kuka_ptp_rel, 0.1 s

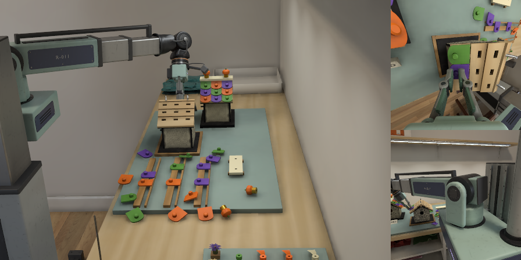R joints 53 86 96 96 -24 -104 36, 330 -517 145, -50 0 -87, -87 1 50, 11. Torso joints 700. Base. Camera -1458 -717 730, 93 8 -36, 6 -100 -5

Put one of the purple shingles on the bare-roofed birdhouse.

GRIP(25.8)
